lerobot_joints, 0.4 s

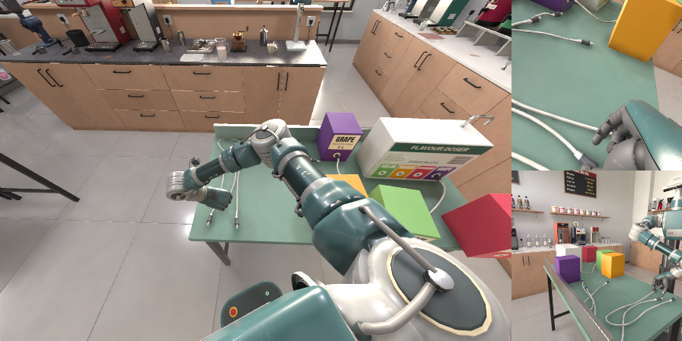R joints 76 9 -113 80 -103 100 23, 485 -41 49, 26 -9 -96, -50 -86 -6, 14, tips 15 26 124, 16 67 125, 6 43 74, -10 40 66, -22 39 59. Torso joints 833. Base. Camera 123 -32 686, 56 -24 -80, -40 -92 0
{"j1.pos": 76.3, "j2.pos": 8.6, "j3.pos": -113.0, "j4.pos": 80.1, "j5.pos": -102.9, "j6.pos": 100.0, "j7.pos": 23.1, "grip.pos": 15, "thumb_x.pos": 15.3, "thumb_y.pos": 25.8, "thumb_z.pos": 124.5, "index_x.pos": 15.6, "index_y.pos": 67.3, "index_z.pos": 125.4, "middle_x.pos": 6.1, "middle_y.pos": 43.0, "middle_z.pos": 74.3, "ring_x.pos": -9.6, "ring_y.pos": 40.0, "ring_z.pos": 65.5, "little_x.pos": -21.5, "little_y.pos": 39.4, "little_z.pos": 59.3, "t1.pos": 832.8, "forward.pos": 0.0, "left.pos": 0.0, "turn_left.pos": 0.0}

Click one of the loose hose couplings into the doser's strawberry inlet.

{"j1.pos": 74.2, "j2.pos": 8.3, "j3.pos": -107.8, "j4.pos": 73.2, "j5.pos": -94.5, "j6.pos": 104.4, "j7.pos": 39.8, "grip.pos": 15, "thumb_x.pos": 15.4, "thumb_y.pos": 25.7, "thumb_z.pos": 124.5, "index_x.pos": 15.5, "index_y.pos": 66.9, "index_z.pos": 125.3, "middle_x.pos": 6.1, "middle_y.pos": 43.1, "middle_z.pos": 74.5, "ring_x.pos": -9.6, "ring_y.pos": 40.1, "ring_z.pos": 65.7, "little_x.pos": -21.4, "little_y.pos": 39.4, "little_z.pos": 59.3, "t1.pos": 832.8, "forward.pos": 0.1, "left.pos": 0.0, "turn_left.pos": 0.0}
